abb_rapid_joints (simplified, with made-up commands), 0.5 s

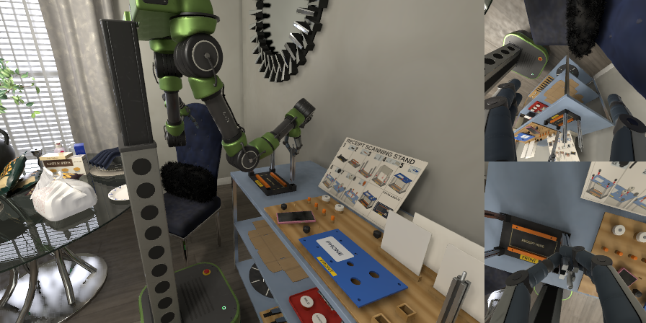R joints -5 18 104 47 -110 98, 572 -96 223, 20 8 -98, 23 -97 -3, 3, tips 0 -12 144, 12 0 144, -12 16 146. L joints 81 9 123 45 -109 159, 242 562 253, 16 -29 -94, 88 48 0, 126, tips 0 75 145, 12 -74 147, -12 -74 147. Torso joints 691. Base. Camera -157 -971 582, 43 84 -34, 89 -46 -2
T_ROB_R: MoveAbsJ [-4.6,18.2,104.0,46.6,-109.5,98.4], v10, fine, tool0;
T_ROB_R: g_MoveTo 2.6;
T_ROB_R: Set_thumb [0.0,-11.7,143.6];
T_ROB_R: Set_index [11.5,0.3,144.4];
T_ROB_R: Set_middle [-11.5,15.6,146.0];
T_ROB_L: MoveAbsJ [80.6,8.5,122.6,44.5,-108.9,159.0], v10, fine, tool0;
T_ROB_L: g_MoveTo 126.1;
T_ROB_L: Set_thumb [0.0,75.2,145.4];
T_ROB_L: Set_index [11.5,-74.1,146.5];
T_ROB_L: Set_middle [-11.5,-74.1,146.5];
Set_torso [691.3];
Set_base [0.0,0.0,0.0];

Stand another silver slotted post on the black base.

T_ROB_R: MoveAbsJ [-4.5,17.6,103.3,46.3,-108.6,97.4], v20, fine, tool0;
T_ROB_R: g_MoveTo 0.0;
T_ROB_R: Set_thumb [0.0,7.5,134.4];
T_ROB_R: Set_index [11.5,-5.1,142.0];
T_ROB_R: Set_middle [-11.5,-12.1,131.2];
